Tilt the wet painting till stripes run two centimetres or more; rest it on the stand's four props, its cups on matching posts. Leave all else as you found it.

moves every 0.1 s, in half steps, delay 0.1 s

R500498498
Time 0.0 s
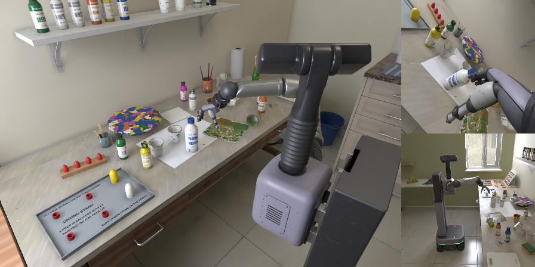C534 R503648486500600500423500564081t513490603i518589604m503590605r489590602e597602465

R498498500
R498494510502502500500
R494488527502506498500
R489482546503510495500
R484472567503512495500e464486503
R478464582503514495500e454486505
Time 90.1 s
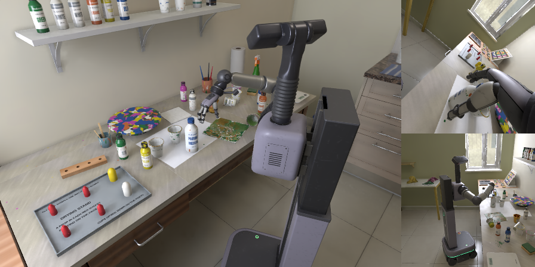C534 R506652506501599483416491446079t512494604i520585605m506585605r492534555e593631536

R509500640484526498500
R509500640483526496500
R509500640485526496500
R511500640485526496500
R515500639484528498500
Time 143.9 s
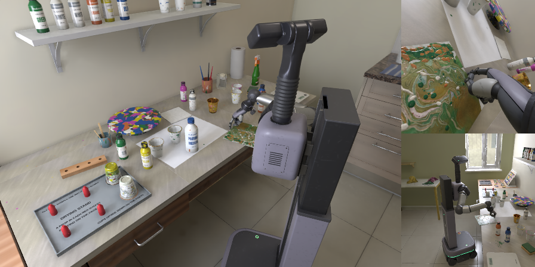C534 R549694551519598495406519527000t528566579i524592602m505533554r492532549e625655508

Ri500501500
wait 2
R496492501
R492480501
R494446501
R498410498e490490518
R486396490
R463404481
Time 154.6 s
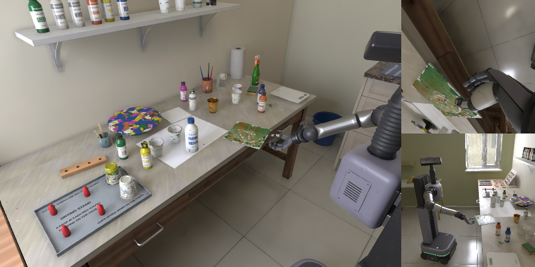C534 R588697521414500551500600499027t513519605i517558606m504559606r490560602e683635471

R461504522t500501500i500499500m500499500r500499500
R459500522t500501500r500499500
R459498520
R468498517
R481496509
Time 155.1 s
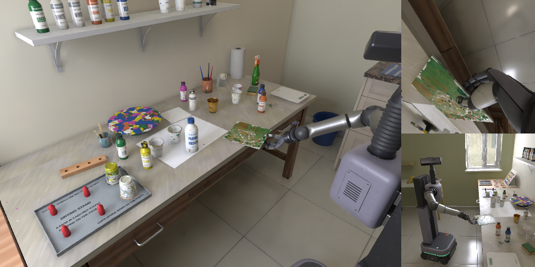C534 R580698526414500551500600499022t513522604i517557606m504557606r490557602e674637474

R492498503
Rt500501500i500497500m500498500r500498500
Rt500504500i500494500m500494500r500495500
Rt500504500i500494500r500495500
Rt500504500i500493499m500494499r500495500
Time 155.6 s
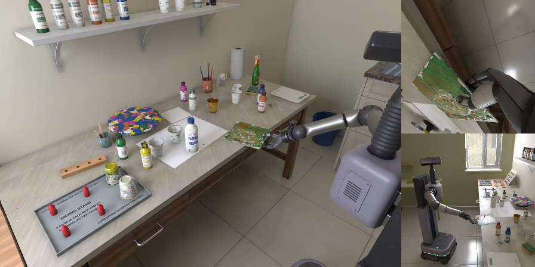C534 R578698527414500551500600499016t513524604i517553606m504553606r490554602e672637475

Rt500504500i500493499m500494499r500495500
Rt500504500i500494500m500495500r500495500
Rt500504500i500496500m500496500r500495500
Rt500504500i500501500m500495500r500495500
Rt500504500r500495500
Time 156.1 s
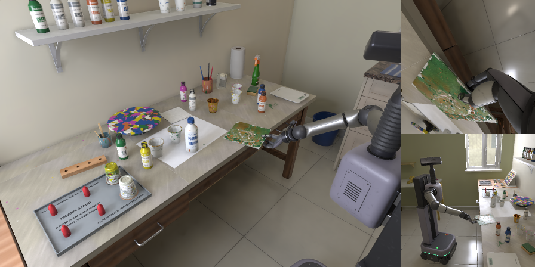C534 R578698527414500551500600499003t513530605i517545606m504546605r490546602e672637475

Rt500509497i500493498m500498499r500494500
Rt502523489i499484494m500494496r500496498
Rt505535479i498478489m501490493r501493496
Rt505536477i498479488m501489493r501492496
Ri497478488m500489494r501493497
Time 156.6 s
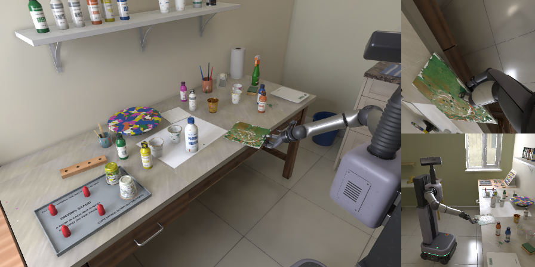C534 R578698527414500551500600500000t513532604i518543605m505544605r489544602e672637475

Rt505535478
Rr502493497
hold
hold
R499498496
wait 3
R500480498
R500462498
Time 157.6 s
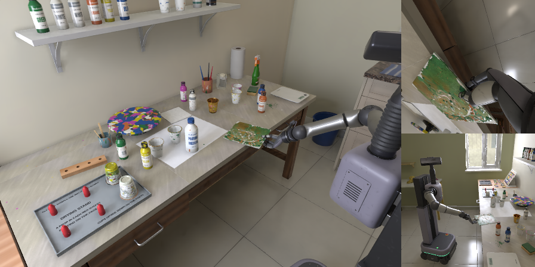C534 R578698527414500551500600500000t513532604i518543605m507543605r490543603e672637475

R500446498
R500440498
R501432494500500498500
R503420491499500496500
R506398485499500492500e508408487
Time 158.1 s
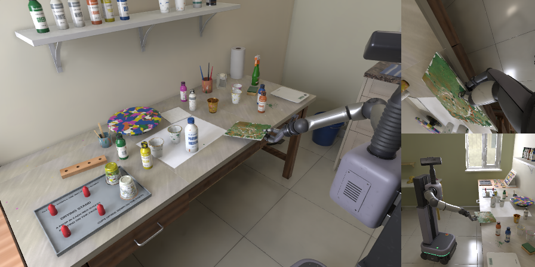C534 R578687527414501551500600499000t514532604i518543605m506543604r490541602e673629475

R509380478499500490500e511390476
R512368474498500488500e513384466
R514364474496500486500e518396461
R516362473496500486500e526418458
R514362472496498486500e533442461
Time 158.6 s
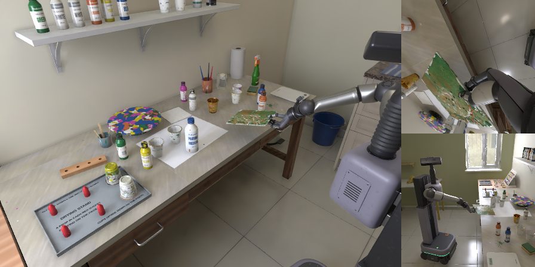C534 R581663523415509551508600497000t514532604i518543605m506543604r490541602e675608470

R514362470496498486500e531456463
R514360470496498486500e525462466
R515362465496498484500e519462467
R519364463496498484500e513462468
R525372450495498482500e515466467
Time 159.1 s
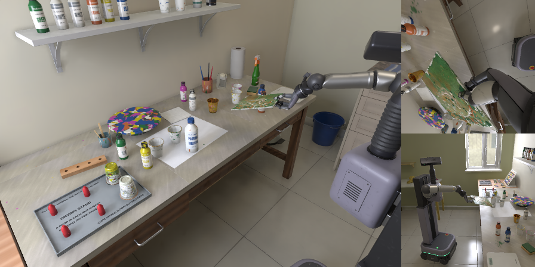C534 R585635517416519550519598494000t514532604i518543605m506543604r490541602e681597462

R533382436495498481500e520478473
R544400419493498479500e529492476
R555420405493498477500e534508483
R561444394490498475500t505536477i497477487r500496498e535522491
R566460389492498475500e535526493
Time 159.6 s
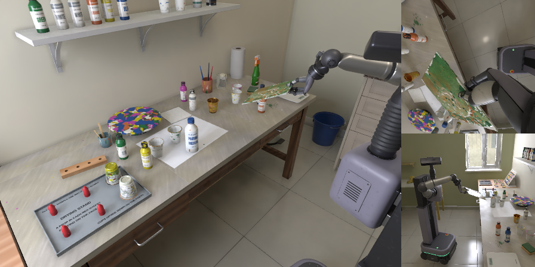C534 R593614501419534547533594490000t514532604i518543605m506543604r490541602e686593456

R568472387492500473500e531524493
R565476391492500475500e527516490
R545484421493500483500
R524492458497500490500
hold
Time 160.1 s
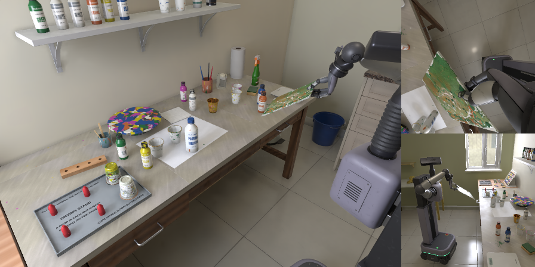C534 R606609480425549544548586486000t515532604i518543605m506543604r490540602e692597454

hold
hold
R498498498
hold
hold
R496498499
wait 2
